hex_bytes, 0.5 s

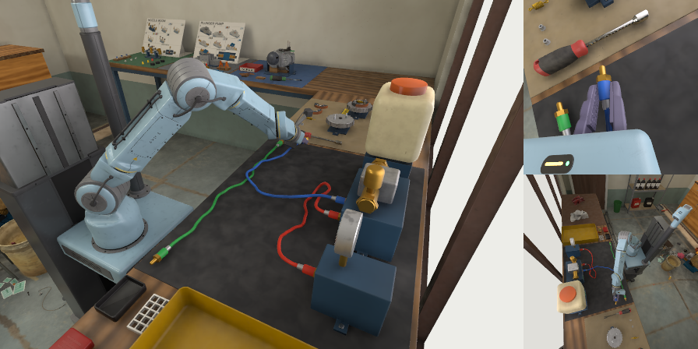R 149 509 988, 56 59 58, 72 0 -70, 16. Base. Camera 1405, -1 55 83, 100 1 0

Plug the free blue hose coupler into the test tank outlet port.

A0A9FB6CF4BE6ADACFFFF800800800
